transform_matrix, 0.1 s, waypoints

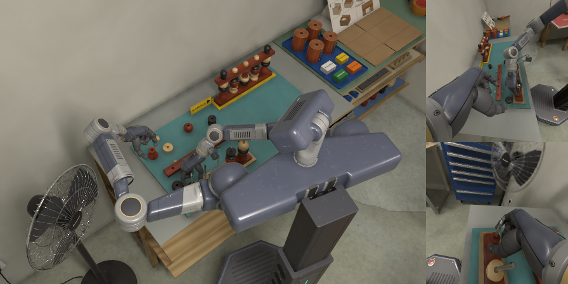R 360 238 125, -40 10 -91, 17 99 3, 24, tips 15 19 124, 16 74 125, 7 43 74, -10 41 66, -22 39 59. L 402 376 394, -32 -24 -92, -60 80 0, 31, tips 15 -15 125, 15 -79 126, 6 -44 74, -10 -40 66, -22 -39 60. Base. Camera -459 505 1650, 52 -23 -82, -39 -92 1
right matrix: -0.902 0.168 -0.397 0.360 0.141 0.985 0.096 0.238 0.407 0.030 -0.913 0.125; gripper: 0.024; thumb: 0.015 0.019 0.124; index: 0.016 0.074 0.125; middle: 0.007 0.043 0.074; ring: -0.010 0.041 0.066; little: -0.022 0.039 0.059
left matrix: -0.732 -0.601 -0.321 0.402 -0.550 0.799 -0.242 0.376 0.402 -0.001 -0.916 0.394; gripper: 0.031; thumb: 0.015 -0.015 0.125; index: 0.015 -0.079 0.126; middle: 0.006 -0.044 0.074; ring: -0.010 -0.040 0.066; little: -0.022 -0.039 0.060
base: 0.000 0.000 0.000

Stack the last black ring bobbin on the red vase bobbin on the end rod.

right matrix: -0.902 0.168 -0.398 0.362 0.141 0.985 0.096 0.235 0.408 0.030 -0.912 0.215; thumb: 0.016 0.019 0.124; index: 0.015 0.074 0.125
left matrix: -0.570 -0.785 -0.243 0.407 -0.737 0.619 -0.272 0.355 0.364 0.024 -0.931 0.353; gripper: 0.019; thumb: 0.015 -0.022 0.125; index: 0.015 -0.068 0.126; ring: -0.010 -0.040 0.065; little: -0.021 -0.039 0.060
